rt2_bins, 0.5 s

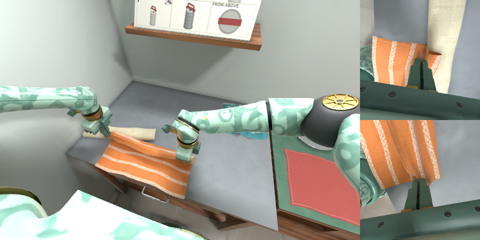R 376 78 864, -1 0 -100, 100 0 -1, 2. L 375 449 862, -1 -1 -100, 100 0 -1, 2. Base. Head 18 50. Camera 132 24 1391, 61 20 -77, 31 -95 0

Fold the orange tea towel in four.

0 99 128 109 128 128 128 244 99 128 109 128 128 128 255 128 128 128 128 128
